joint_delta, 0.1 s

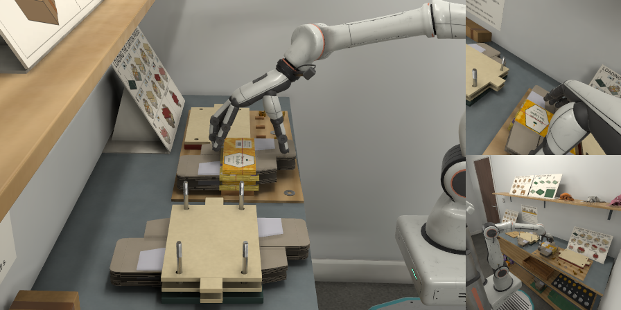R joints 18 -8 114 14 47 -43, 577 -72 113, 4 13 -99, 100 -1 4, 136, tips 21 -17 175, 30 149 177, 6 150 177, -18 151 172, -40 148 145. Torso joints 273. Base. Camera 622 1372 759, 0 -91 -42, -100 0 1

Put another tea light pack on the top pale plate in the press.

R503511525537465479500t500500500i500500500m500500500 B500500500
